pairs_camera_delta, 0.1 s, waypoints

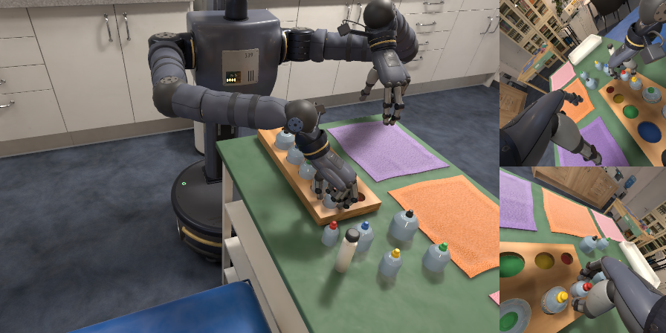R 191 75 803, -6 78 63, 91 30 -29, 33, tips 15 21 124, 24 69 125, 7 70 125, -10 42 56, -22 42 50. L 316 -146 862, -5 78 63, -30 -61 73, 96, tips 15 12 123, 23 -106 124, 6 -106 125, -10 -40 66, -21 -39 60. Base. Camera 600, 5 -78 -63

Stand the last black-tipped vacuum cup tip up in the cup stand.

R: position x=+0 y=+0 z=+0 rotation rx=-0.2 ry=+0.6 rz=+0.2 grip=+12 thumb thumb_x=+0 thumb_y=-4 thumb_z=+0 index index_x=+0 index_y=+7 index_z=+0 middle middle_x=+0 middle_y=+7 middle_z=+0 ring ring_x=+0 ring_y=-2 ring_z=+6 little little_x=+0 little_y=-2 little_z=+5 | L: position x=+0 y=+0 z=+0 thumb thumb_x=+0 thumb_y=+0 thumb_z=+0 index index_x=-1 index_y=+0 index_z=+0 middle middle_x=+0 middle_y=+0 middle_z=+0 ring ring_x=+0 ring_y=+0 ring_z=+0 little little_x=+0 little_y=+0 little_z=+0 | base forward=+1 left=+0 turn_left=+0.0
